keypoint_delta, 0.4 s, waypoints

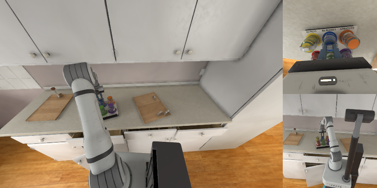R -383 603 635, 1 100 -1, 94 0 34, 21. Base. Head -87 41. Camera 742, 0 66 76, 100 0 0

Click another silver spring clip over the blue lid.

R500503499486499495514499505 B500500500
